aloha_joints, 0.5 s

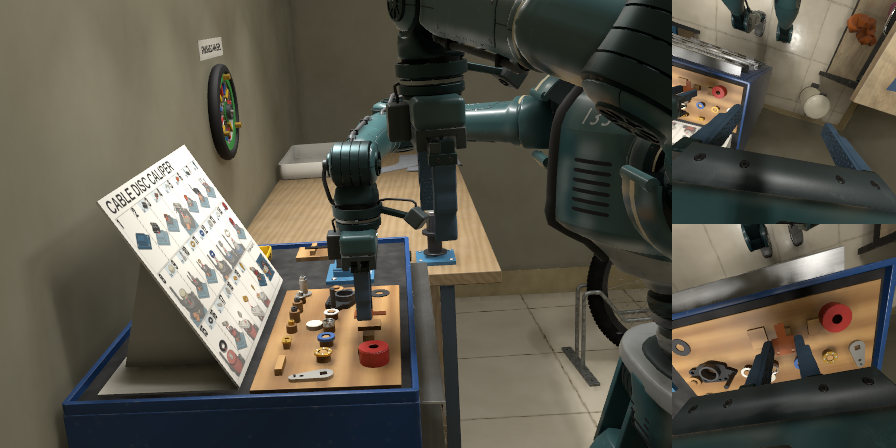R joints 89 34 -91 112 88 -88 82, 402 -97 58, 0 0 -100, 8 100 0, 29. L joints 132 51 -98 120 -55 98 -110, 326 184 263, 0 0 -100, 0 100 0, 110. Torso joints 465. Base. Camera 419 953 466, 1 -97 -26, -100 1 -8
[2.298, 0.884, -1.711, 2.099, -0.961, 1.708, -1.916, 1.00, 1.549, 0.597, -1.591, 1.949, 1.540, -1.544, 1.432, 0.27, 0.465, 0.000, 0.000, 0.000]

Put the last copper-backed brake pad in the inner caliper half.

[2.297, 0.886, -1.712, 2.101, -0.963, 1.707, -1.916, 1.00, 1.591, 0.937, -1.574, 2.025, 1.588, -1.575, 1.166, 0.00, 0.466, 0.000, 0.000, 0.000]
